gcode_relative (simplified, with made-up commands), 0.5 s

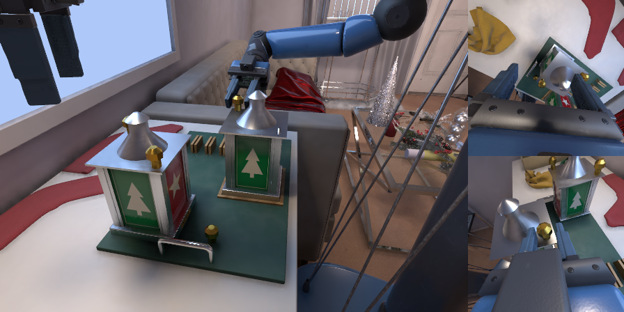R 396 -186 972, 35 85 -41, 93 -38 0, 36. L 630 72 1096, 3 -2 -100, 18 -98 3, 94. Base. Camera 439 402 1179, -5 -86 -51, -100 6 0

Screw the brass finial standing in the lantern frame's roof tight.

T1 G91 G1 X0.2 Y1.0 Z1.6 A-9.7 B4.0 C-0.4 S35.5
